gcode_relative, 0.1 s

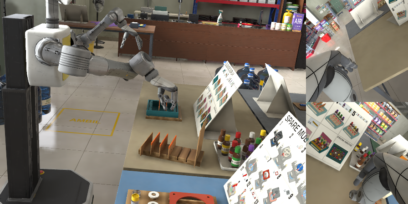R 633 -366 147, 13 -4 -99, 95 -27 13, 4, tips 16 36 134, 17 65 135, 7 47 80, -11 43 71. L 453 500 246, 0 0 -100, -100 0 0, 104, tips 9 10 133, 25 -112 135, 7 -113 135, -11 -113 131. Base. Camera 447 -1812 655, 7 94 -32, 100 -5 7

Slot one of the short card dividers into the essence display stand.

T1 G91 G1 X1.4 Y-23.1 Z-2.6 A0.0 B0.1 C-0.5 S4.4
